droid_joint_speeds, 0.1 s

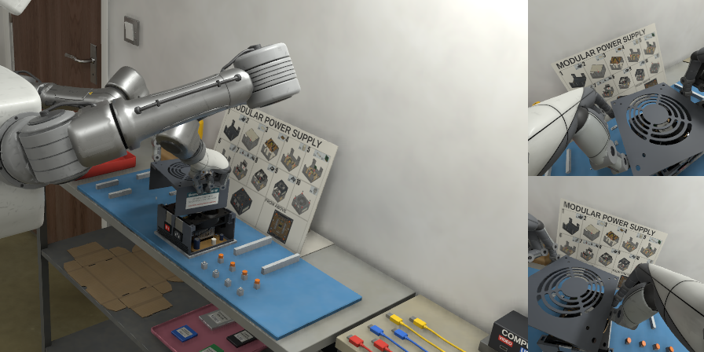R joints 103 47 -104 119 -131 61 -50, 569 -50 176, 10 29 -95, 98 -22 4, 0, tips 17 39 134, 17 60 135, 7 47 78, -11 44 69. L joints 48 53 -51 128 43 -73 77, 598 111 182, -5 -30 -95, -99 13 1, 50, tips 11 -5 133, 14 -95 135, 7 -47 79, -11 -44 70. Torso joints 782. Base. Camera -435 -1270 922, 64 65 -41, 74 -67 9

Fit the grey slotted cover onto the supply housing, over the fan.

[0.08, 0.32, -0.28, -0.07, -0.05, -0.68, -0.47, 1.00, 0.000, 0.000, 0.000, 0.000, 0.000, 0.000, 0.000, 0.000, 0.011, 0.000, 0.000, 0.000, 0.10, -0.30, -0.17, 0.08, -0.36, -0.50, 0.61, 0.53, 0.000, 0.000, 0.000, 0.000, 0.000, 0.000, 0.000, 0.000, 0.000, 0.000, 0.000, 0.000, -0.003, 0.000, 0.000, 0.00]
